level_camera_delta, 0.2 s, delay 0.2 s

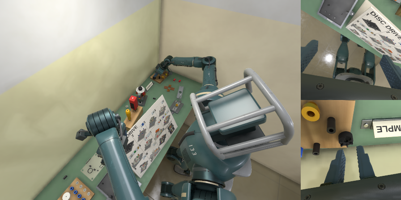R 33 881 941, -47 86 17, -34 0 -94, 21. L -124 526 170, 0 100 0, 23 0 97, 110. Base. Camera 958, -1 80 60, 100 1 0

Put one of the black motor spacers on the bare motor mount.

R509501568500560500500 L500500500 B500500500
